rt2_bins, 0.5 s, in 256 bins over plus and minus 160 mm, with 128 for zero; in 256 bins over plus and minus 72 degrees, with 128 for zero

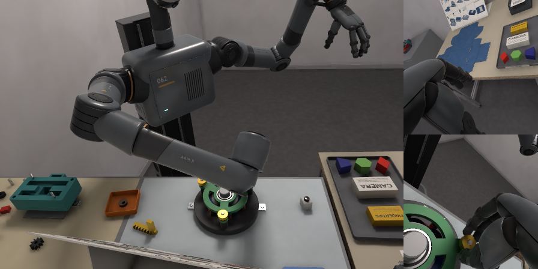R 487 -10 76, 2 1 -100, -74 68 -1, 19, tips 15 28 123, 25 64 125, 6 64 124, -14 43 56. L 370 503 281, 0 0 -100, -100 0 0, 96, tips 17 13 122, 29 -106 123, 6 -107 125, -18 -107 121. Base. Camera 935 -371 663, -72 37 -58, 53 84 -12

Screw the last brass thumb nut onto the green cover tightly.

0 128 128 128 128 128 128 182 126 113 131 129 138 130 128 136 130 128 128 128 128 128 128 128 128 128 0 128 128 128 128 128 128 128 128 128 128 128 128 128 128 128
